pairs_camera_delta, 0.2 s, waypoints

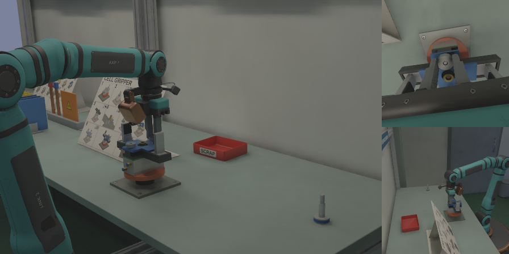R -115 26 1566, 4 96 27, 70 17 -69, 27. Camera 584, -4 -96 -26

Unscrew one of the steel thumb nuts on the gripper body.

position x=+0 y=+0 z=+0 rotation rx=+0.0 ry=-0.1 rz=+0.0 grip=-27
